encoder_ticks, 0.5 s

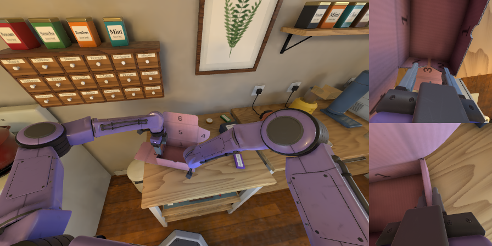R joints 118 -8 37 100 -91 -50 132, 515 -7 32, 52 -7 -85, -8 -100 3, 13. L joints 100 44 67 97 -60 -87 -19, 522 199 82, 1 0 -100, -100 9 -1, 61. Torso joints 782. Base. Camera 129 10 663, 72 10 -69, 13 -99 0
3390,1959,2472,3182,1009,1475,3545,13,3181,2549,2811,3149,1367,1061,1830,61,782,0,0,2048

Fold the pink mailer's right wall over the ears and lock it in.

3375,1944,2462,3162,1014,1468,3550,0,3168,2543,2809,3137,1359,1072,1822,62,781,0,0,2048
